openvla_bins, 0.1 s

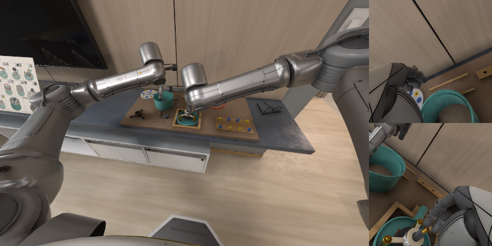R 30 -73 609, 1 70 71, 14 -71 69, 37, tips 14 24 134, 26 77 135, 6 77 136, -11 44 65. L -121 -178 679, -1 71 70, 12 70 -70, 104, tips 7 24 126, 25 -127 125, 7 -127 126, -11 -127 122. Base. Head 9 45. Camera 479, 0 -70 -71

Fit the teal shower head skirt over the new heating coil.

145 127 122 128 128 128 92 128 128 128 128 128 128 128 128 128 128 128 129 130 128 130 128 128 128 255 128 128 128 128 128 128 128 127 128 128 128 128 128 128 128 128 128
